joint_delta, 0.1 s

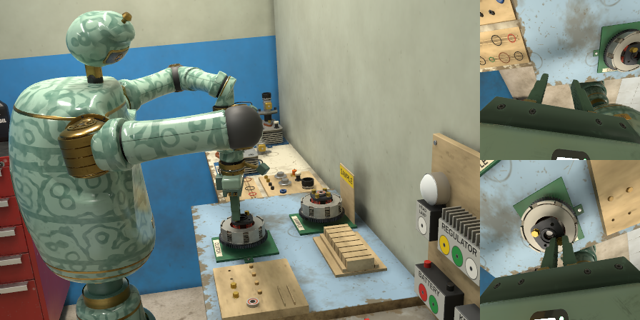R joints 102 14 -111 110 113 -83 131, 373 -18 949, 0 0 -100, -22 -98 0, 11. L joints 102 55 -93 125 129 -109 85, 388 222 1044, 0 0 -100, -34 -94 0, 45. Torso joints 354. Base. Camera 241 -1300 1519, 11 94 -31, 99 -14 -7

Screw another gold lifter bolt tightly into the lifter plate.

R502501497501499505521489 B500500500
